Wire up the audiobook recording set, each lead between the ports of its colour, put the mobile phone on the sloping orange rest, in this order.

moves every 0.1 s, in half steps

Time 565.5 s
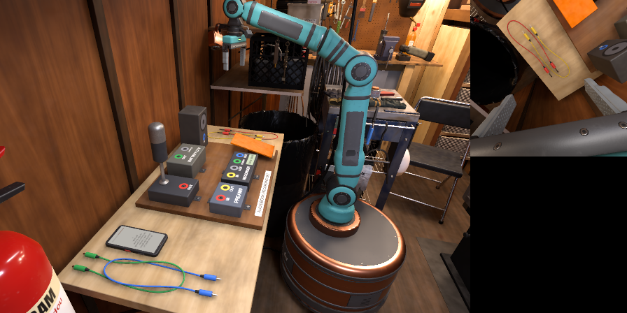C531 R501565554500600500440500420110

R503498499500500500460
R502514501501498503460
R500538500502496508460
R498574503505490519460
R495606504507482530462
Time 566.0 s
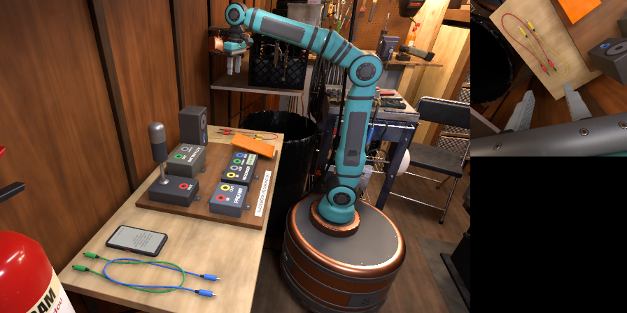C531 R500574554494600502443498418036

R494632506512476542500
R490646505517472553500
R490652505523470559500
R488652504526470561500
R488650504527474559500
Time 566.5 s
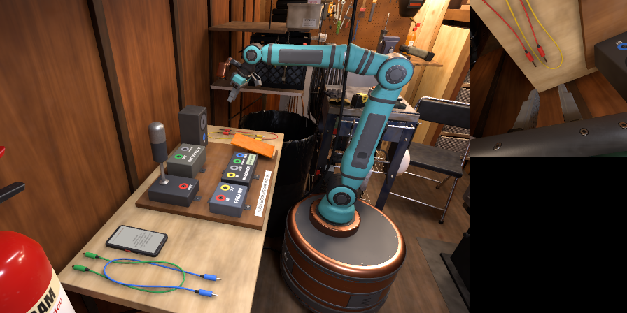C531 R497607555455589510464493407031

R487644506527478556500
R490630505526484546500
R490612505520488536500
R491586504514492523500
R491564504
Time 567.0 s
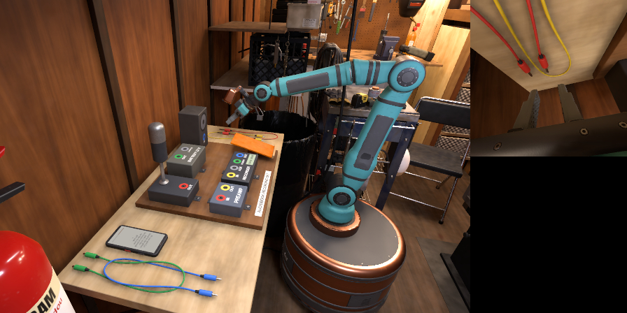C531 R494632557431570517476499403031

R494538501
R497518501502500501500
hold
R503498499
hold
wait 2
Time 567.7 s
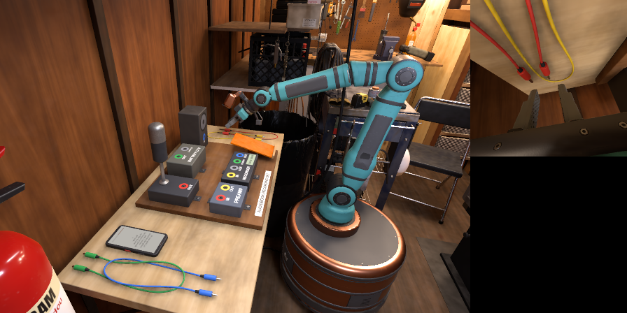C531 R494636557430569517476500403031

hold
hold
R503496499
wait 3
R496520495500498500500
R491542492500496500500
R487556494500496500500
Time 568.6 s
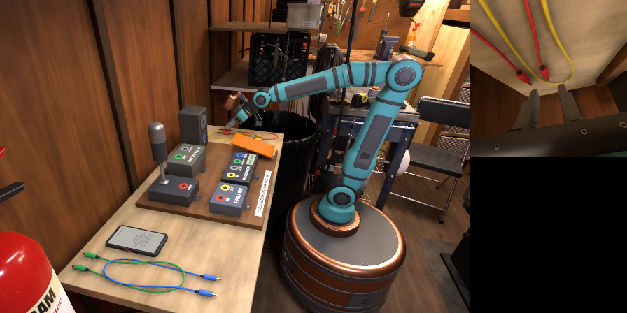C531 R493639556430570517477500403031

R488550497
R492532498500498500500
R499516494
R500504496
R502502497
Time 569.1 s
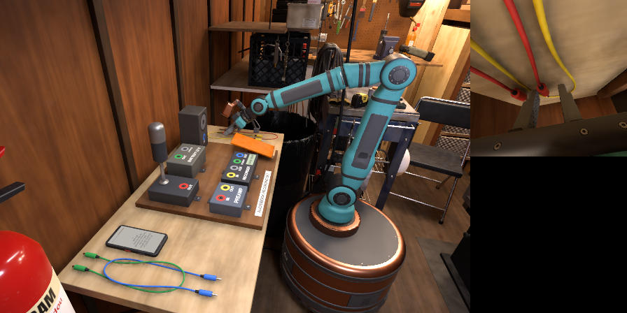C531 R491647556430570516478500402031

R501504498
R501506498
hold
hold
R502498501
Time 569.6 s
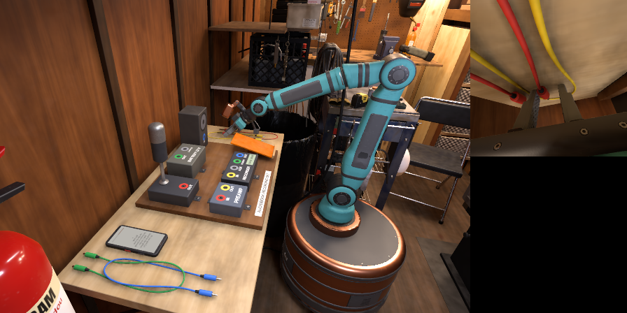C531 R491648555430570516478500402031

hold
hold
R503498499500500500469
hold
hold
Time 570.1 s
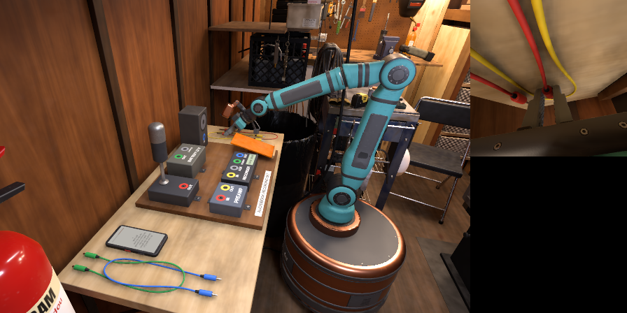C531 R491648556430570516478500402013

hold
R501492498
R505472496
R507448488501496498500
R508424460508484491500
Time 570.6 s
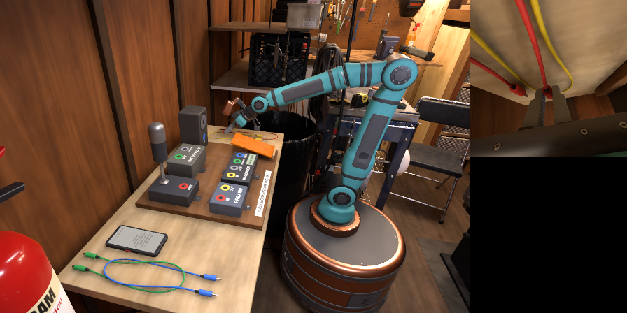C531 R492643554430570515480501402013

R505410426514470481500
R497410390522456471500
R491418370526446465500
R484430357531440460500
R483438351535436458500
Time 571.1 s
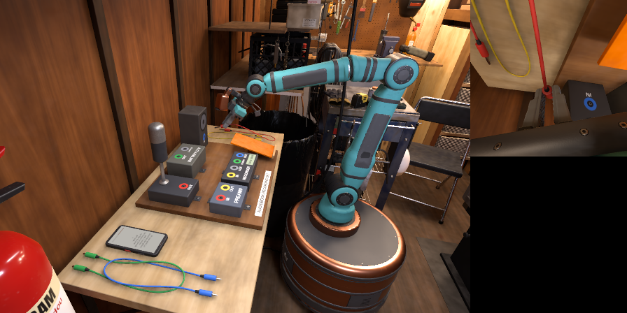C531 R490625529445583507518520404013

R481444350539434459500
R481450350542434458500
R480454349543436456500
R478460348546436455500
R475464349548438457500
